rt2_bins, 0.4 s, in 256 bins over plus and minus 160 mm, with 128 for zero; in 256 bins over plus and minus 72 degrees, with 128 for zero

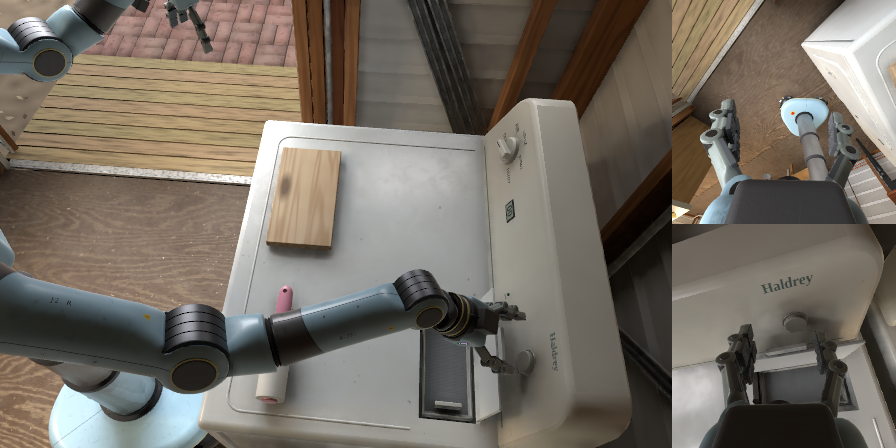R 642 -689 134, 53 -52 -67, -78 -61 -15, 74. L 615 241 188, 0 0 -100, 0 -100 0, 104. Camera 244 -720 977, 33 40 -86, 77 -64 0

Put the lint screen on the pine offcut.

0 96 161 110 124 136 134 74 128 128 128 128 128 128 0
